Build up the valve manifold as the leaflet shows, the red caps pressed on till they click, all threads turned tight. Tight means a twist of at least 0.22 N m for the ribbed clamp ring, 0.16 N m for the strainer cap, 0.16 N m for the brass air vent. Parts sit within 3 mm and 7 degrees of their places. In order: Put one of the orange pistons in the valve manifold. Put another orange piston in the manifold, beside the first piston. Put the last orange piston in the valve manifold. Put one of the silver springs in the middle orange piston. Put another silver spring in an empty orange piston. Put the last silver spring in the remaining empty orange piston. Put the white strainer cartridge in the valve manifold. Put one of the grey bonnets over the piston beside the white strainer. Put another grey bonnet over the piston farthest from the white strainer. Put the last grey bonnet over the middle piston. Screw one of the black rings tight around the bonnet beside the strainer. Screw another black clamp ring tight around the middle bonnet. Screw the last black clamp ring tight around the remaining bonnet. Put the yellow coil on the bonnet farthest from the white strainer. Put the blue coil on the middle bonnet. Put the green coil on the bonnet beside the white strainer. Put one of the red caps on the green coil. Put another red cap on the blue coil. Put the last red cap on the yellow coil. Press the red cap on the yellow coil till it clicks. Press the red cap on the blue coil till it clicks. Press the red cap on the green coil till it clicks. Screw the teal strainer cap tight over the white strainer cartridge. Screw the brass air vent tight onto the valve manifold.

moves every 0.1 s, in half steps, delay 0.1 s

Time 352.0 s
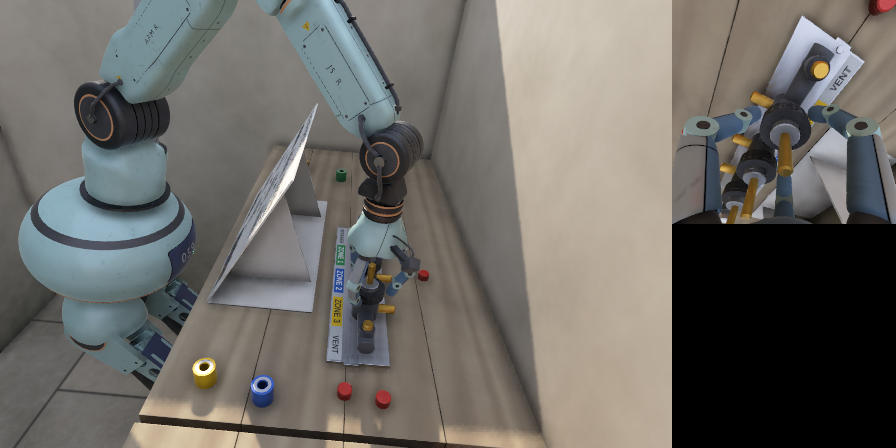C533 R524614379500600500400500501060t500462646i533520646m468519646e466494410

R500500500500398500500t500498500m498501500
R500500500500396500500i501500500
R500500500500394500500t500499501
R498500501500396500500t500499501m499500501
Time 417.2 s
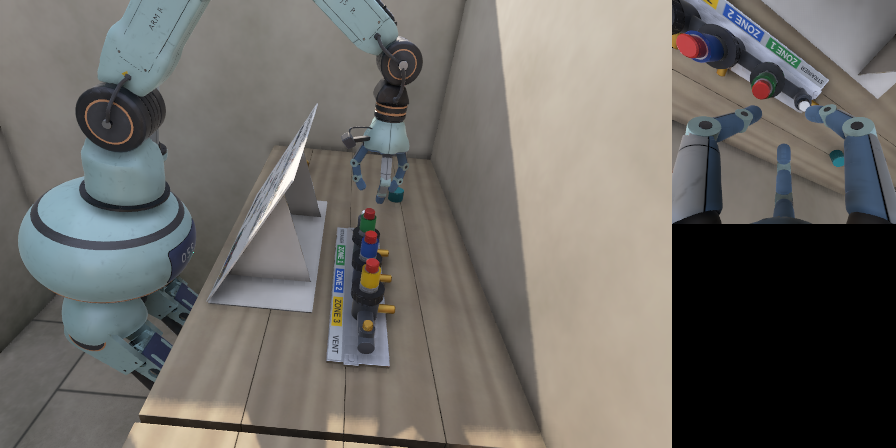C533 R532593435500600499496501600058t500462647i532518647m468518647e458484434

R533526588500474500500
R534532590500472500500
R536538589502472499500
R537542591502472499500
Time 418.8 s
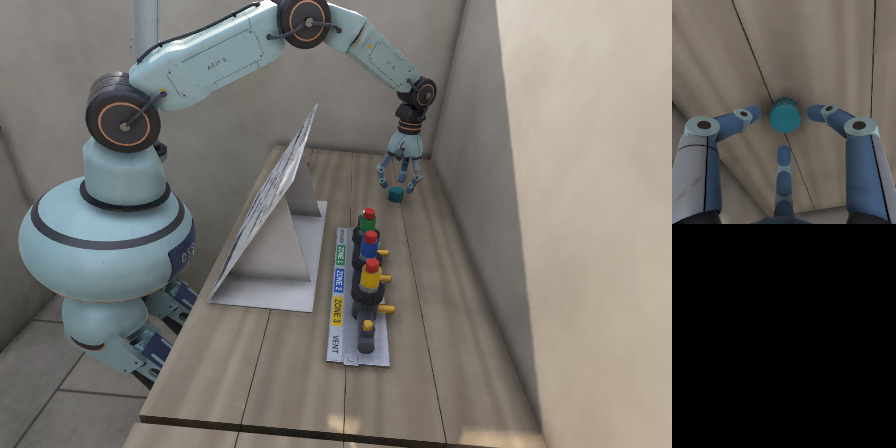C533 R555619495500600499437500578060t500462646i533519647m467519646e484519463

hold
hold
R500506500
R500514500
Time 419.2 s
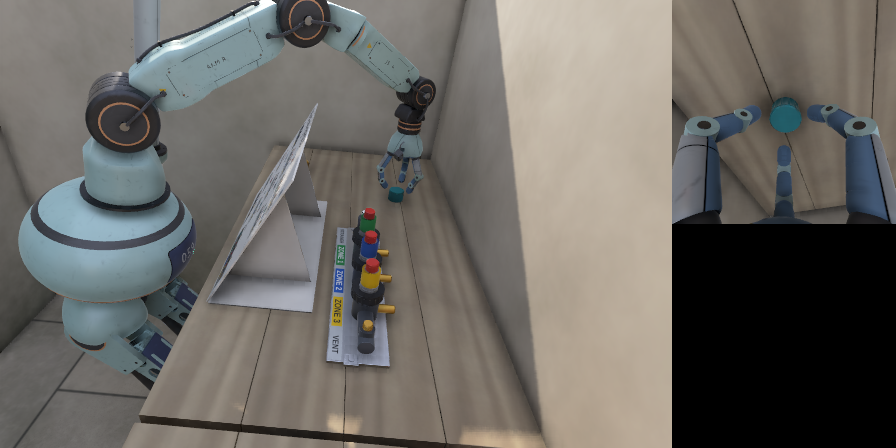C533 R555619495501600500437501578060t500462646i533519647m467519646e484518463

R500522500
R500526500501500502500
R500522500
R500514500
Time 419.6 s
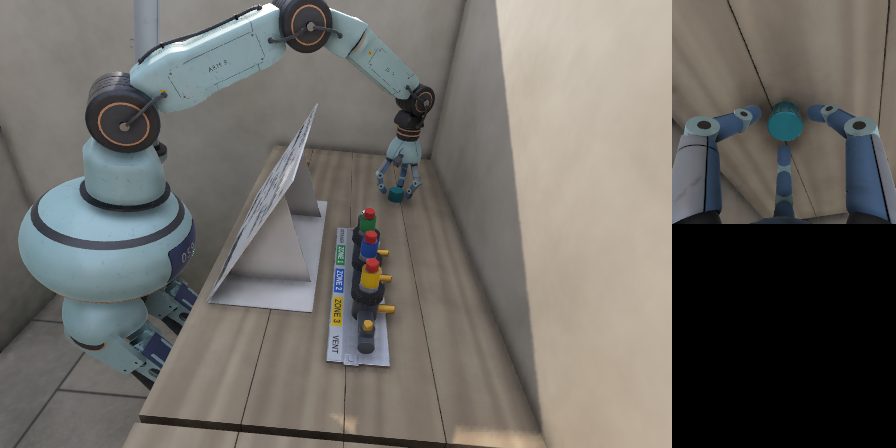C533 R555624495500600500437500578060t500462646i533519647m467519646e485521463

hold
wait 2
Rt500512500i489494499m510494500
hold
Rt500511500m510494500
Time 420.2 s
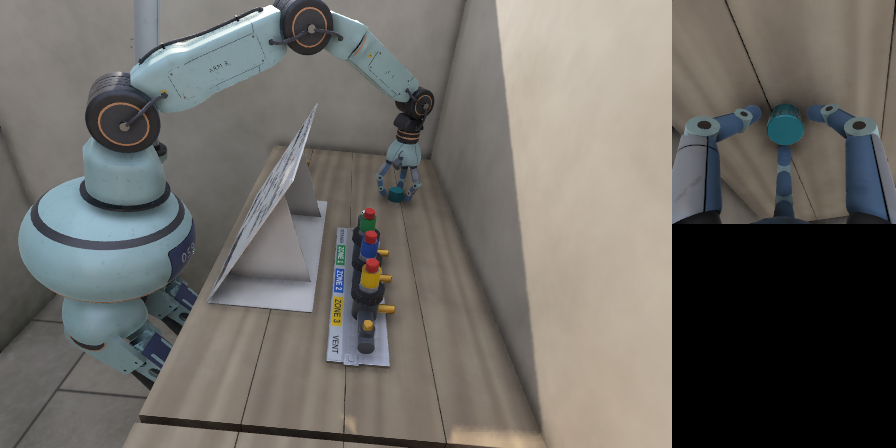C533 R555625496500600500437500578057t500464647i532518647m468518646e485522463

Rt500504499i493496498m506496498
Rt500510496i486492494m514492494
Rt500517492i477487488m522488488
R498492494500498500500t500519492i477486488m523488488
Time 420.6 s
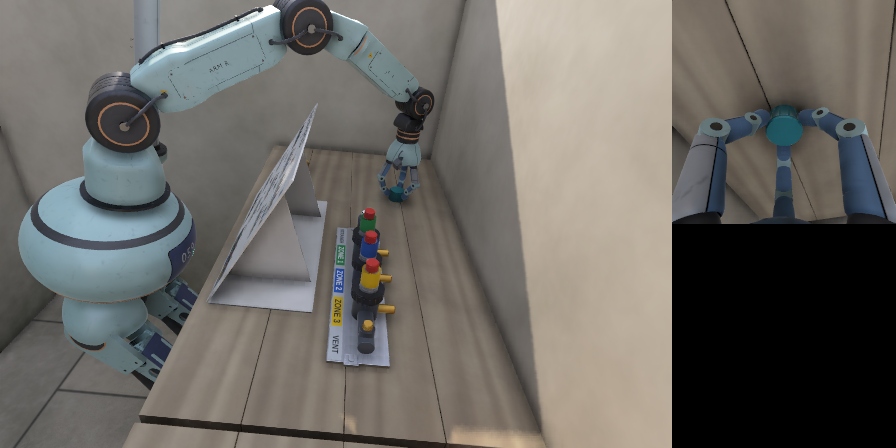C533 R555625495500600500437500578038t500473646i523513646m477513646e485522463

R494478485500494500500
R486464471500488500500
R477456453500482500500
R466454436500476500500
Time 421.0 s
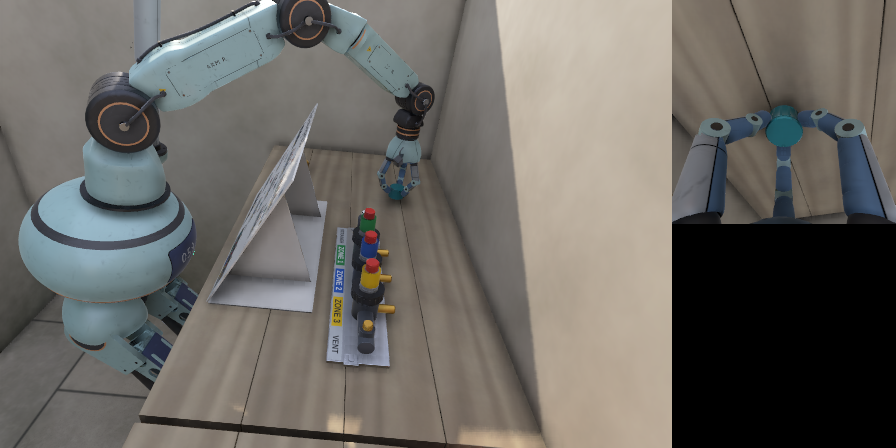C533 R554621492500600500433500575035t500475646i522513645m477513645e484517461

R461454425500472500500
R458458418498468501500
R458462418498468501500
R458464418501468502500
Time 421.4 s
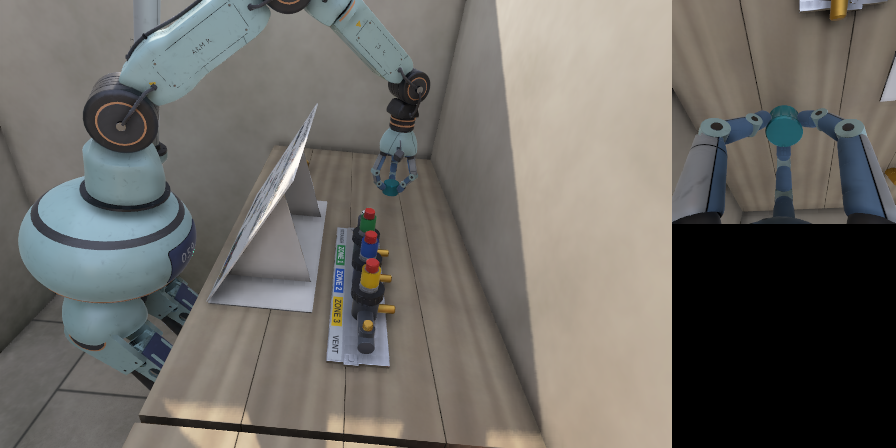C533 R546611477501600500420500559035t500475646i522513645m477513645e476502452

R458466418501468502500
R458472418498468501500
R458480418498468501500
R460488421498470501500
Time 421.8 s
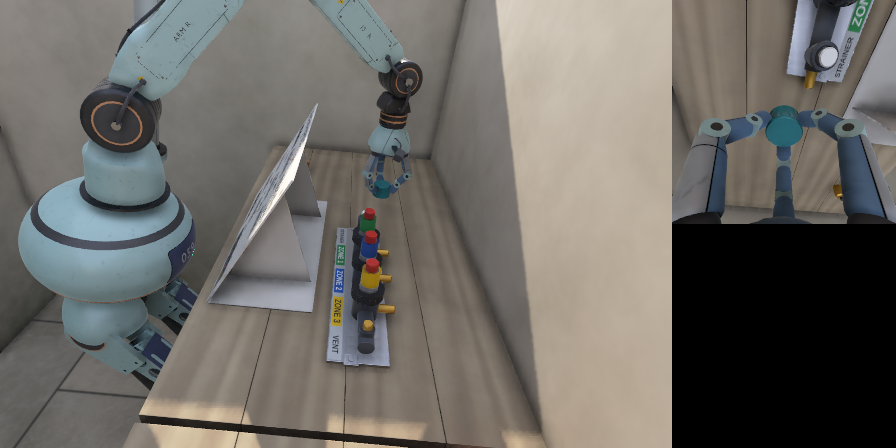C533 R537604459501600500408500539035t500475646i522513645m477513645e467491443

R466496432498474501500
R473504448499480503500
R482508466500486500500
R490508480500492500500
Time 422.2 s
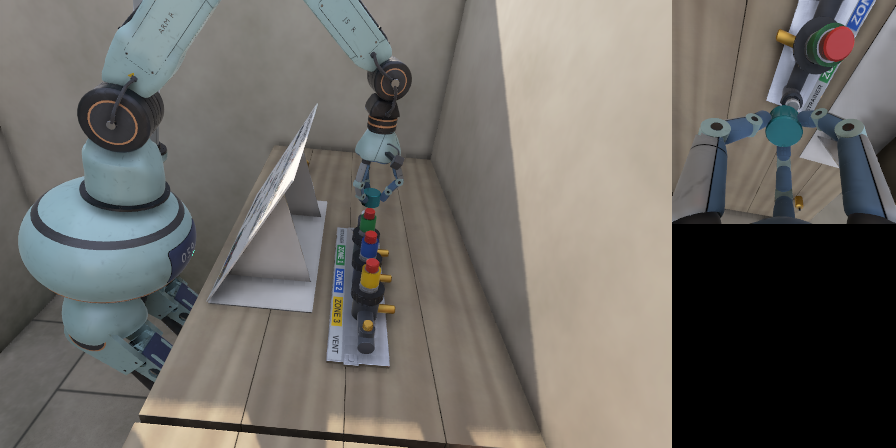C533 R529603444500600500402500520035t500475646i522513645m477513645e461486437

hold
hold
hold
hold
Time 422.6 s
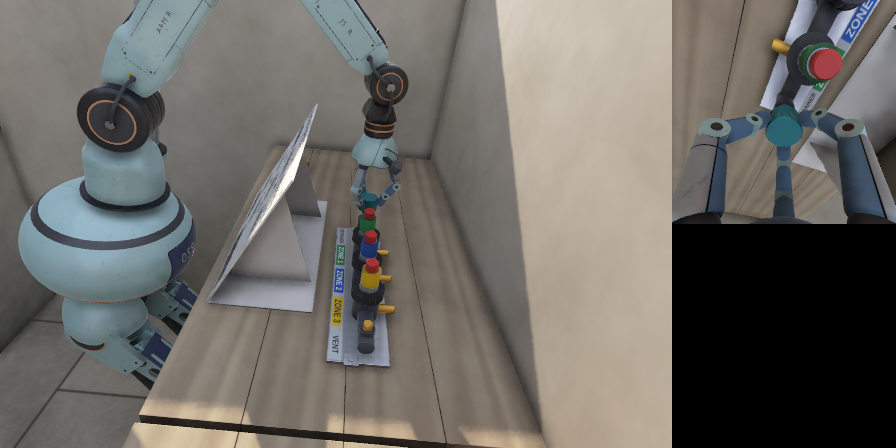C533 R528604441500600500401500516035t500475646i522513645m477513645e461486436

hold
R500504500
R502512499
R501522497
R500530500i479485488
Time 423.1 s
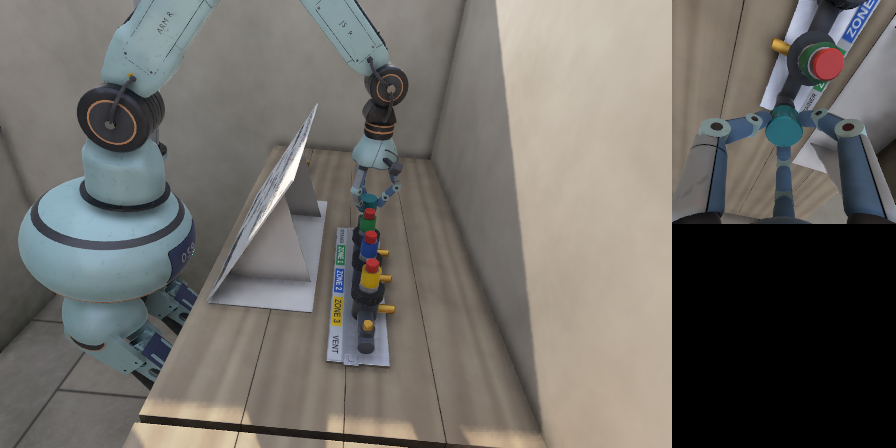C533 R528605441500600500401500516035t500475646i522513645m477513645e461487436

R500526500
R500514500
hold
hold
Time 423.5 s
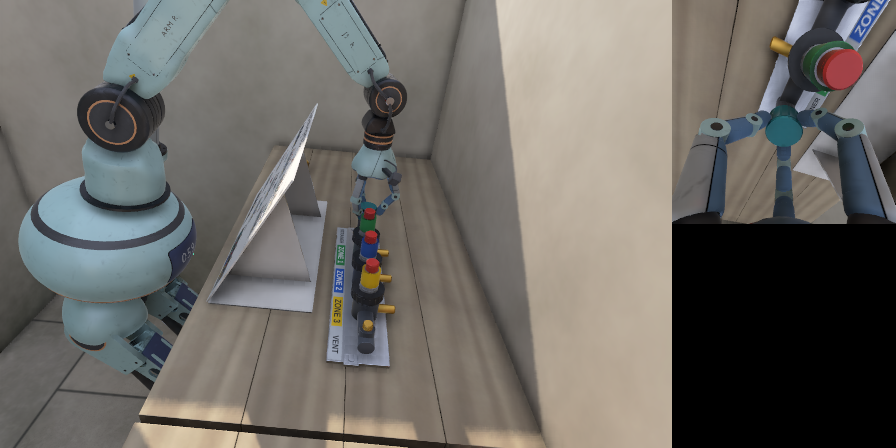C533 R528610441500600500401500516035t500475645i522513645m477513645e464489436

hold
R502500499500524500500
R502500499500554500500
R502500499500580500500
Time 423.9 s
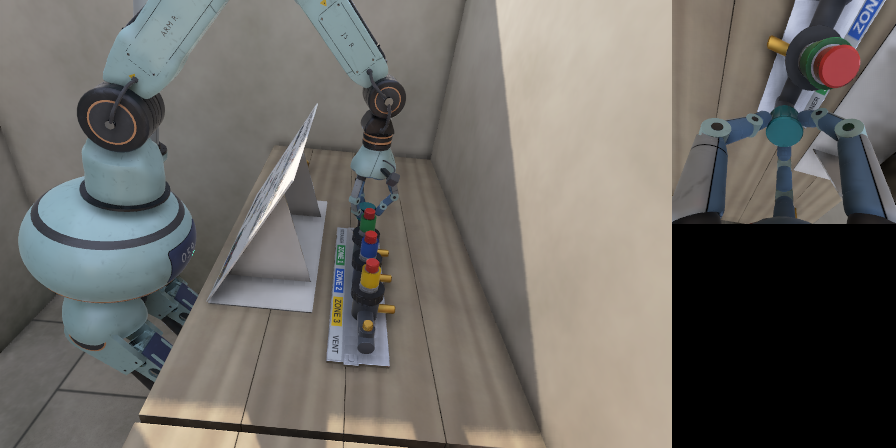C533 R528610441500600500403500523035t500475646i522513645m478514645e464488436

R502500499500598500500
R502500499500608500500
R500500500500610500500
R500500500500610500500
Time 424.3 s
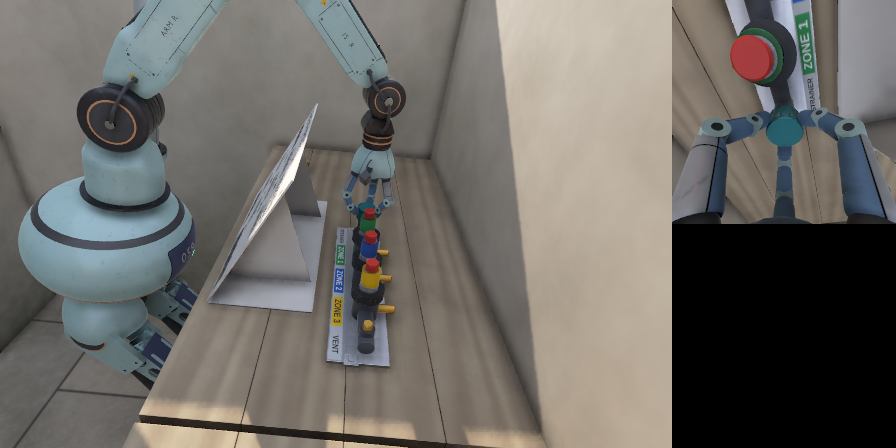C533 R528610441500600500439500579035t500475646i523513645m478514645e464488436

R501500502500610500500
R501500502500608500500
R502500499500608500500
R502500499500608500500i477487488m521487489
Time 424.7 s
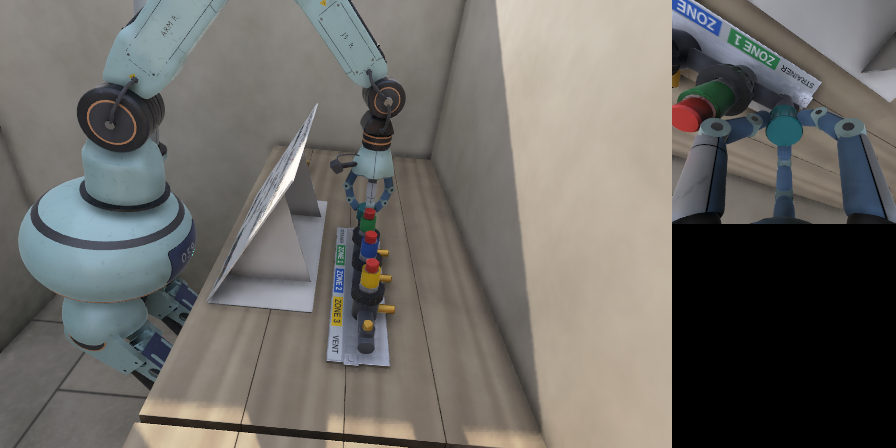C533 R528610441500600500515500599035t500475646i523512645m478513645e464488436

R500500500500608500500
R500500500500608500500
R503500501500610500500
R503500501500610500500
